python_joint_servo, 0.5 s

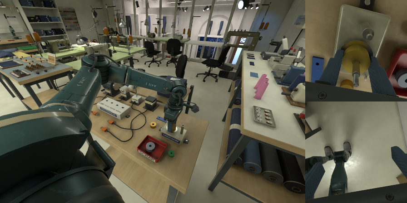R joints -26 120 24 118 -68 74 -142, 378 -332 181, 0 0 -100, 0 -100 0, 110. L joints 100 51 -114 100 -87 73 147, 466 264 63, -1 1 -100, -98 -18 1, 41. Torso joints 436. Base. Head 42 35. Camera 95 59 501, 61 55 -57, 67 -74 0
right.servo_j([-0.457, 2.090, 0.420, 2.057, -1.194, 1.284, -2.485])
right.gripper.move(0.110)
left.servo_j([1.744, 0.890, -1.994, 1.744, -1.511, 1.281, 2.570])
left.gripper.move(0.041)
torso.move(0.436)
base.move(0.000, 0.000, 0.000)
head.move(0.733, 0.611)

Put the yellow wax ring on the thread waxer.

left.servo_j([1.742, 0.889, -1.995, 1.745, -1.512, 1.280, 2.572])
left.gripper.move(0.052)
